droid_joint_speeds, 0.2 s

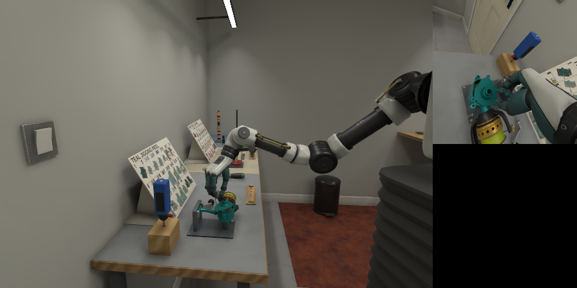R joints 36 25 76 47 -80 -33, 593 -347 927, 3 7 -100, 87 50 6, 15, tips 15 32 125, 24 62 125, 7 62 125, -10 41 65, -22 39 59. Torso joints 390. Base. Camera 699 507 1300, -12 -97 -21, -99 12 -2

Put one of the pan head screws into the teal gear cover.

[0.03, 0.06, 0.08, 0.05, -0.09, 0.06, 0.85, 0.000, 0.000, 0.000, 0.000, 0.000, 0.000, 0.000, 0.000, 0.000, 0.000, 0.000, 0.000, 0.000, 0.000, 0.000, 0.000, 0.000, 0.000, 0.00]
